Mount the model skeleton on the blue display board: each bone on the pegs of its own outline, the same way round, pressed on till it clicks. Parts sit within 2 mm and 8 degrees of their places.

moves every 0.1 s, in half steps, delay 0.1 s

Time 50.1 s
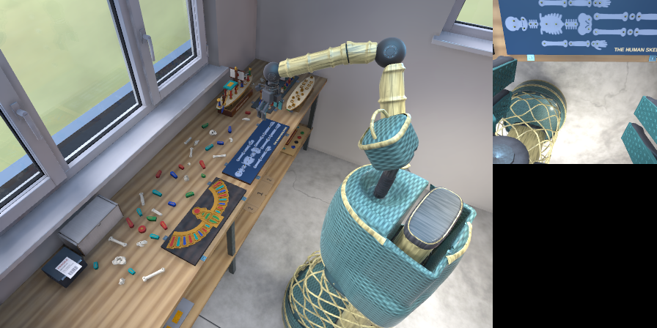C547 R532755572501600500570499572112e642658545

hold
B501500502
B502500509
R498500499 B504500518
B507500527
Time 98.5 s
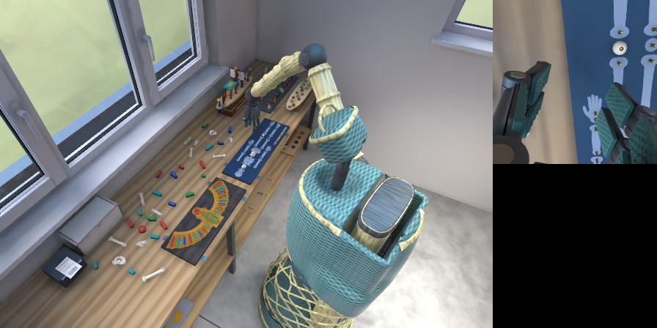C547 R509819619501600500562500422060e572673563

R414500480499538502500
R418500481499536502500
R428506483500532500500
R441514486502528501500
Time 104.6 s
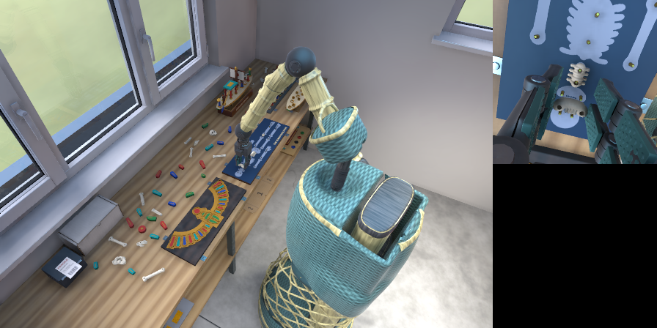C547 R499825552500600500588500452036e553662532

R500508500500498500500
R499516497
R499520497500498500500
R500520500
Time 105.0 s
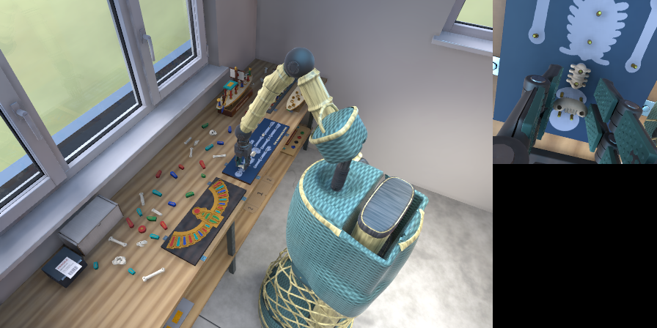C547 R499827551500600500588500453036e552663533

R500514500
R500510500
R500508500
R500508500
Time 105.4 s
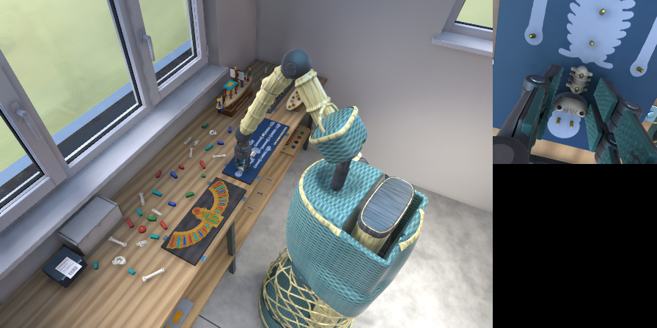C547 R499830552500600500589500454036e550665533

R500508500
R500506500
hold
hold
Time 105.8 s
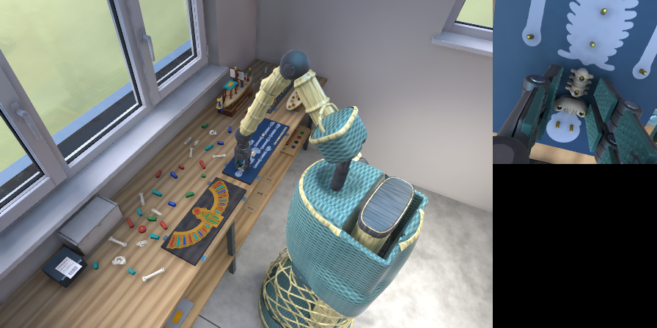C547 R499832552500600500589500454036e549666534

hold
R501500498500500500506
hold
hold
hold
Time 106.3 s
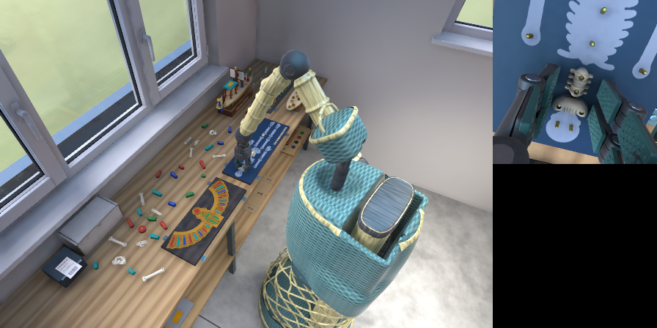C547 R499832551500600500589500454043e548666534

R500488500
R500468500
R494464487e522480491
R482478462
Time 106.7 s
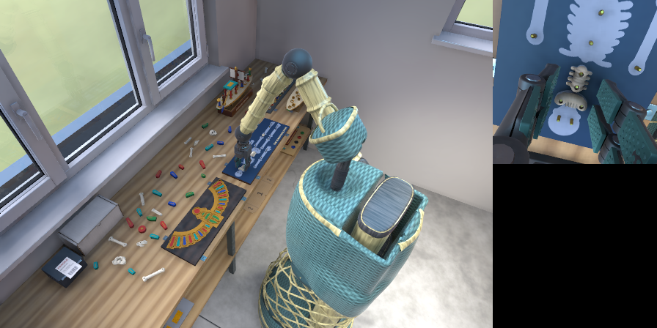C547 R498828551500600500589500454043e551664533

R477494458
R487500476
hold
hold
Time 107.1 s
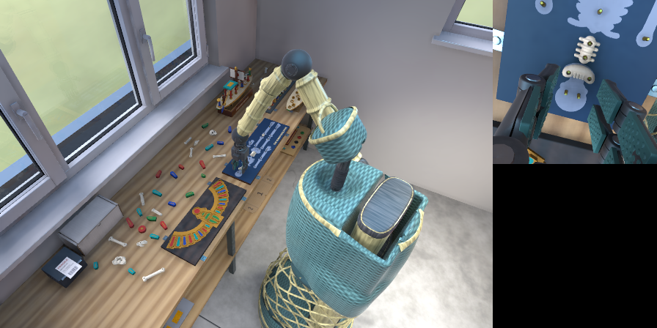C547 R495826545500600501589500454043e550662528

R500500500500500500471
hold
hold
hold
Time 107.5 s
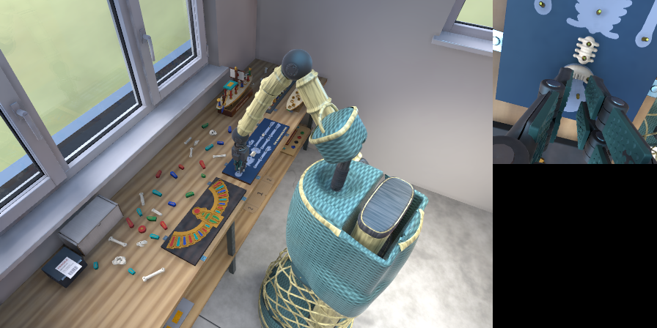C547 R495826545500600500589500454013e550662528

R500506500
R500518500
R500528500
R500532500
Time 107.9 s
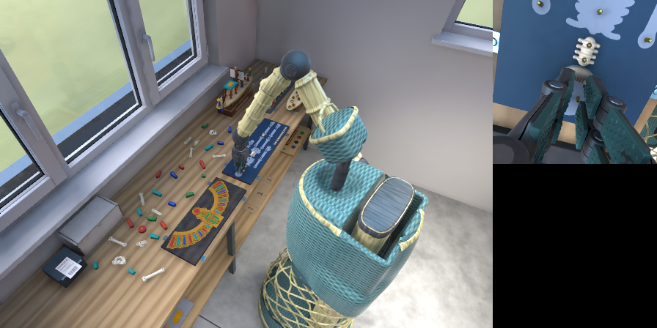C547 R495829545500600500589500454014e548663529

R498530499
R498538499
R498542499
R500542500
